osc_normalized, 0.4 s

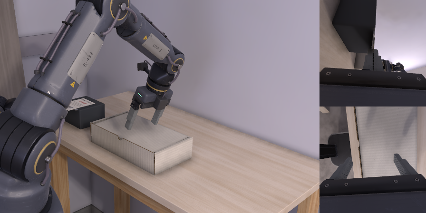R 523 -47 120, -11 34 -93, 99 0 -12, 97. L 478 327 75, 78 -63 0, 0 0 100, 0. Base. Camera -261 -896 598, 67 66 -35, 71 -70 2

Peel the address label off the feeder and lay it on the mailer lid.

[0.315, -0.030, 0.043, 0.075, -0.328, 0.015, 0.00, -0.056, -0.003, 0.281, 0.000, 0.000, 0.000, 1.00, 0.000, 0.000, 0.000]
